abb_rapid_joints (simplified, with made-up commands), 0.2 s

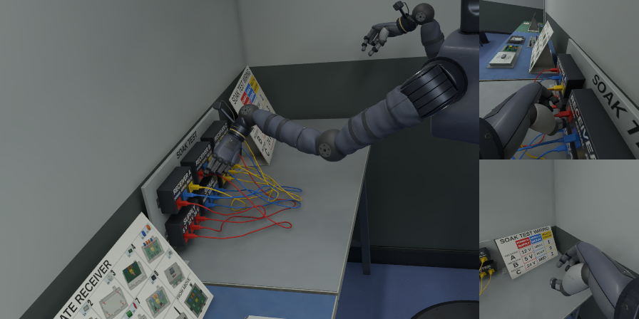R joints 31 24 14 128 38 -99 47, 535 -277 384, 41 52 -75, 89 -40 21, 13, tips 15 27 125, 15 67 125, 6 44 74, -10 40 66, -21 39 59. L joints 52 5 -3 51 -46 -89 131, 716 417 185, 58 34 -74, 53 -85 2, 10, tips 15 -29 125, 15 -65 125, 6 -43 74, -10 -41 66, -22 -39 59. Torso joints 758. Base. Camera -503 1432 953, 65 -62 -43, -73 -66 -15
T_ROB_R: MoveAbsJ [31.1,24.2,13.6,128.2,38.1,-98.6,46.7], v10, fine, tool0;
T_ROB_R: g_MoveTo 13.1;
T_ROB_R: Set_thumb [15.0,27.2,124.6];
T_ROB_R: Set_index [15.3,66.9,125.1];
T_ROB_R: Set_middle [6.2,43.6,74.0];
T_ROB_R: Set_ring [-10.0,40.2,65.9];
T_ROB_R: Set_little [-21.1,39.3,59.2];
T_ROB_L: MoveAbsJ [52.4,4.6,-2.9,50.5,-46.2,-89.2,130.8], v10, fine, tool0;
T_ROB_L: g_MoveTo 10.2;
T_ROB_L: Set_thumb [15.0,-29.0,124.7];
T_ROB_L: Set_index [15.2,-65.2,125.0];
T_ROB_L: Set_middle [6.4,-43.1,74.0];
T_ROB_L: Set_ring [-9.7,-40.6,65.7];
T_ROB_L: Set_little [-21.6,-39.4,58.9];
Set_torso [757.6];
Set_base [0.0,0.0,0.0];

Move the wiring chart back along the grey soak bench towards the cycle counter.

T_ROB_R: MoveAbsJ [31.1,24.2,13.6,128.3,38.1,-98.7,46.8], v10, fine, tool0;
T_ROB_R: g_MoveTo 13.5;
T_ROB_R: Set_thumb [15.1,27.2,124.6];
T_ROB_R: Set_index [14.9,67.1,124.8];
T_ROB_R: Set_middle [6.2,44.0,73.9];
T_ROB_R: Set_ring [-10.0,40.1,65.6];
T_ROB_R: Set_little [-20.8,39.3,59.2];
T_ROB_L: MoveAbsJ [48.2,5.6,-2.5,64.0,-44.8,-93.1,122.1], v300, fine, tool0;
T_ROB_L: Set_index [15.0,-64.8,124.9];
T_ROB_L: Set_middle [6.4,-43.7,73.7];
T_ROB_L: Set_ring [-9.7,-39.8,65.8];
T_ROB_L: Set_little [-20.6,-39.5,59.4];
